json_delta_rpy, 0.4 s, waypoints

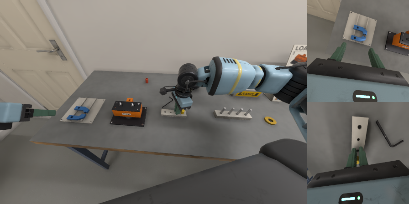R 481 -216 28, -1 2 -100, 100 -2 -1, 9. L 497 313 158, 57 -15 -81, -26 -97 -1, 66. Base. Head -14 47. Camera 193 -19 446, 66 -16 -73, -24 -97 0

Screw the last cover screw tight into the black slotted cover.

{"right": {"position": {"x": 0.6, "y": 2.5, "z": 15.6}, "rotation": {"roll": 0.0, "pitch": 0.0, "yaw": 1.3}, "grip": 0.00}, "head": {"pan": 0.1, "tilt": -0.1}}
